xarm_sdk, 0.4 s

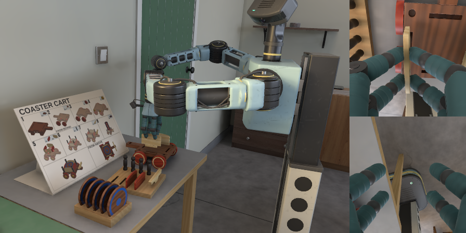R 561 -224 158, 1 -1 -100, -30 -95 0, 47, tips 19 -32 131, 19 32 131, -19 31 131, -19 -31 131. L 466 99 132, 0 1 -100, 1 -100 -1, 0, tips 19 6 130, 19 -9 130, -19 -8 131, -19 8 130. Base. Camera 91 1117 533, 26 -92 -28, -96 -28 5
right.set_servo_cartesian([560.9, -223.8, 158.2, 179.8, -0.6, -17.4])
right.set_gripper_position(357)
right.move_thumb(18.5, -31.6, 131.3)
right.move_index(18.6, 31.6, 131.4)
right.move_middle(-18.6, 31.0, 130.8)
right.move_ring(-18.6, -31.5, 131.2)
left.set_servo_cartesian([465.8, 98.9, 131.9, -179.5, 0.2, 0.5])
left.set_gripper_position(0)
left.move_thumb(18.8, 6.3, 130.0)
left.move_index(18.6, -8.8, 130.2)
left.move_middle(-18.6, -7.6, 131.1)
left.move_ring(-18.6, 7.6, 130.1)
base.move(0.0, 0.0, 0.0)

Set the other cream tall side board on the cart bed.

right.set_servo_cartesian([560.8, -223.5, 158.3, 179.8, -0.6, -17.4])
right.set_gripper_position(356)
right.move_index(18.6, 31.5, 131.5)
right.move_middle(-18.6, 30.8, 130.9)
right.move_ring(-18.6, -31.4, 131.2)
left.set_servo_cartesian([465.6, 97.9, 114.6, -179.8, -0.1, -2.1])
left.move_thumb(18.8, -18.8, 113.9)
left.move_index(18.6, 29.0, 99.9)
left.move_middle(-18.6, 32.2, 97.9)
left.move_ring(-18.6, -29.5, 101.1)
base.move(0.0, -0.1, 0.0)
